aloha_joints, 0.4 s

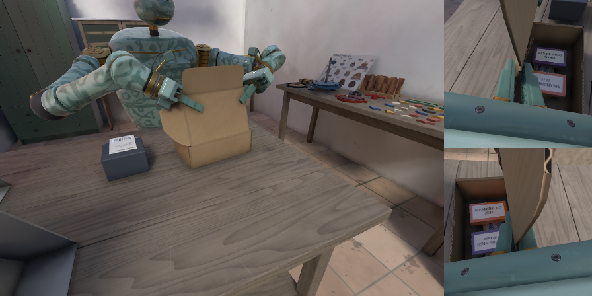R joints 84 37 -56 98 113 -68 -24, 616 -49 186, 26 80 -54, 95 -11 29, 4. L joints 92 45 -66 91 133 -67 -43, 624 106 187, 19 -82 -54, -96 -3 -28, 10. Torso joints 171. Base. Camera 1139 -308 365, -73 48 -48, 55 83 -1
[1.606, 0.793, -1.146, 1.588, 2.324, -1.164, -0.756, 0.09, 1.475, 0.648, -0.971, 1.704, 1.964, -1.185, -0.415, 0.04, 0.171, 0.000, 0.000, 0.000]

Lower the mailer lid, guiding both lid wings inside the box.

[1.559, 0.825, -1.117, 1.670, 2.300, -1.149, -0.849, 0.00, 1.432, 0.672, -0.961, 1.786, 1.917, -1.165, -0.489, 0.00, 0.170, 0.000, 0.000, 0.000]
